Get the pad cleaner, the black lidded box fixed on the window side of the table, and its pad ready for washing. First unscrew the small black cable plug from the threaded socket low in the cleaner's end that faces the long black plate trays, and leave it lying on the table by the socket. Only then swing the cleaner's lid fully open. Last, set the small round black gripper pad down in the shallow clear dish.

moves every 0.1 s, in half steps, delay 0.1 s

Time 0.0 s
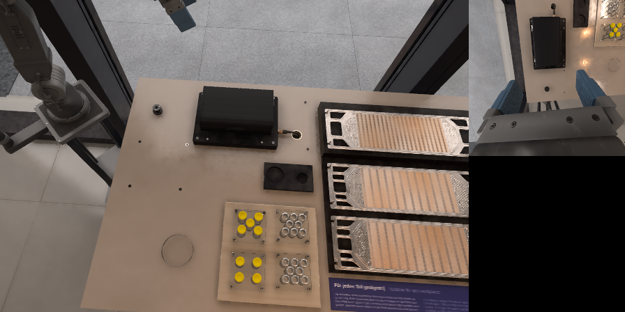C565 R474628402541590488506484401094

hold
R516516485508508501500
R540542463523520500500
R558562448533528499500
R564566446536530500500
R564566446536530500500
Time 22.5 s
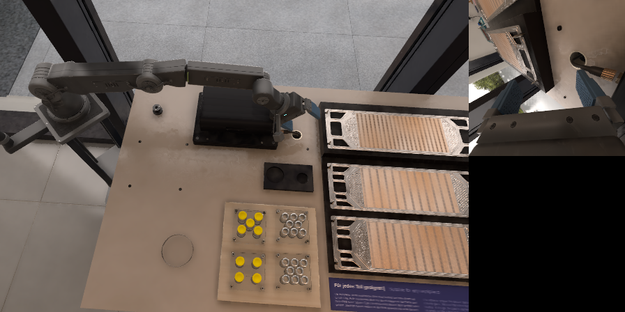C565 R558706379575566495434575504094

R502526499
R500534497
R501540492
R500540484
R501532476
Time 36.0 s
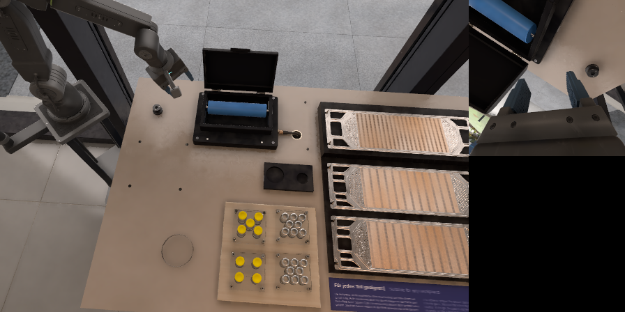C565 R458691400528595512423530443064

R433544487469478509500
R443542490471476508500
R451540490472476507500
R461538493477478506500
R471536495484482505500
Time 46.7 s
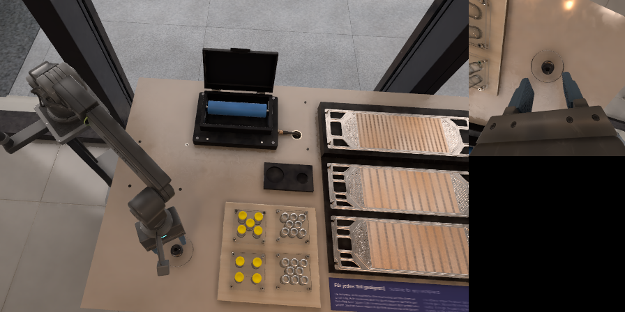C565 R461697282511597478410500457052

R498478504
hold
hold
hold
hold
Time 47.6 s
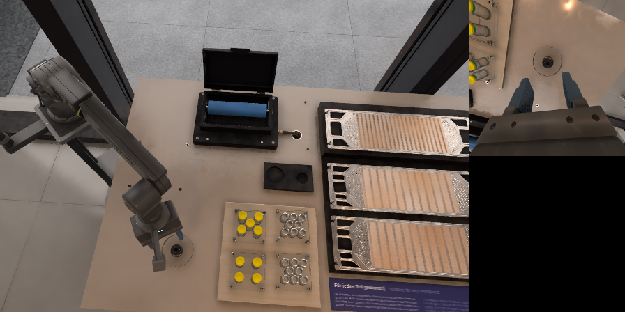C565 R460691283511597478410500457052

done
